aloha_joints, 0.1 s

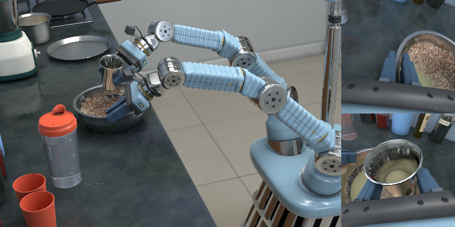R joints -48 47 -64 40 40 48 142, 740 -22 139, 86 28 -43, 43 -85 31, 65. L joints -29 43 -40 37 22 52 173, 768 136 81, 80 -21 -56, -15 -98 16, 15. Torso joints 251. Camera 937 1619 876, -20 -86 -48, -96 26 -6
[-0.512, 0.747, -0.696, 0.652, 0.379, 0.914, 3.014, 0.16, -0.837, 0.827, -1.111, 0.707, 0.703, 0.831, 2.475, 0.69, 0.251]

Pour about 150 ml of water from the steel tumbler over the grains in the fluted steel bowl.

[-0.514, 0.749, -0.700, 0.651, 0.375, 0.914, 3.019, 0.00, -0.837, 0.827, -1.111, 0.706, 0.703, 0.831, 2.476, 0.59, 0.251]
